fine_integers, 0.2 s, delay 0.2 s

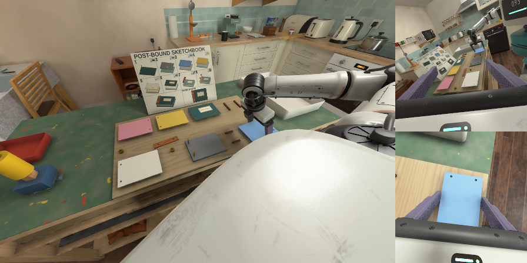R 238 -562 36, -16 -45 -88, -94 34 0, 105. L 439 196 251, -4 -100 -7, -96 6 -27, 128. Base. Head -45 46. Camera 127 -57 461, 49 -49 -72, -70 -71 0
23784,-56186,3606,15566,-22206,3960,10497,43923,19554,25116,10710,-14840,13395,12800,0,0,0,-7786,8044

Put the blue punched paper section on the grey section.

23788,-56185,4275,15583,-22213,3961,9487,43918,19557,25117,10734,-14834,13409,12800,-1,2,1,-7763,8042
